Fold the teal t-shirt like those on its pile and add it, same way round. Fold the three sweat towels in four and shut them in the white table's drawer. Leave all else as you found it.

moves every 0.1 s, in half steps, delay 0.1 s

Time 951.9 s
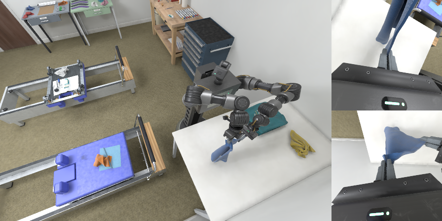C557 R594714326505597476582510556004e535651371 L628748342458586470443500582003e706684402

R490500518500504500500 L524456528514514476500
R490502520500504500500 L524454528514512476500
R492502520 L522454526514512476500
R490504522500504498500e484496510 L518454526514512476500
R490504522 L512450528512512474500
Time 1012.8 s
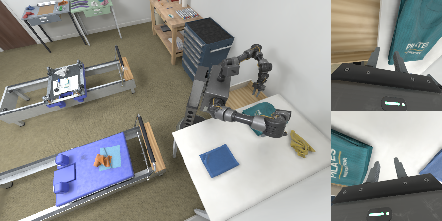C557 R701781367500600500446500416039e652685338 L725786477500594465527466410039e718713561

L514484504512508488500e500460476
L512486506510508490500e498464480
L512488504508506492500e498470484
L510490504506502494500e498476488
L506492504504502496500
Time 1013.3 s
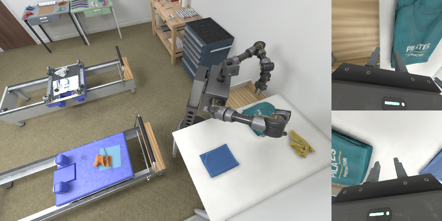C557 R701781367500600500446500416039e652686338 L729782478507596473518473405039e717703556

L504494502502502496500
L502498502502500498500
hold
hold
hold
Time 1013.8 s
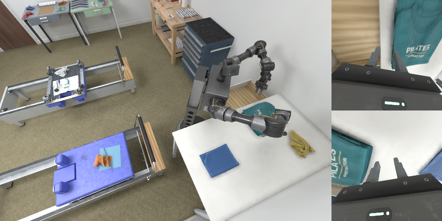C557 R701781367500600500446500416039e652686338 L730781478509597476517475405039e717701554

B500500495
B501500484
B503500471
R498500496 L500500496 B504500459
L500500494 B504500449
R498502496 B505500440
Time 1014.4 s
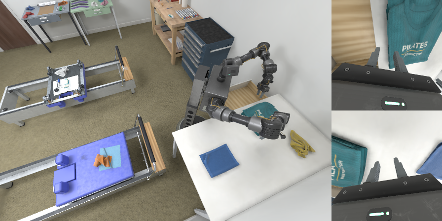C557 R695780360500600500440500420039e643685334 L731781468507597475510474404039e725701545

L498498498500502500500 B506500431
B506500425
R498500498 B506499422
L498500498 B506499420
B507499420
